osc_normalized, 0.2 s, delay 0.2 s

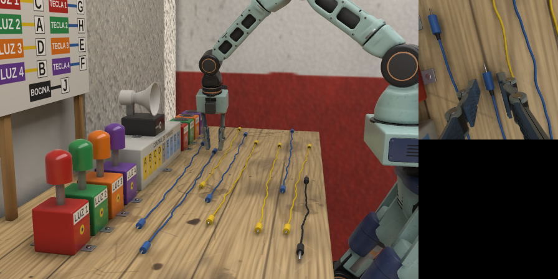R 552 -258 836, -2 -25 -97, -100 4 1, 30. Base. Camera 353 1323 1205, 13 -97 -22, -99 -14 1

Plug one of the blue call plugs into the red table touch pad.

[0.000, 0.000, 0.000, 0.000, 0.000, 0.000, 0.56, 0.000, 0.000, 0.000]
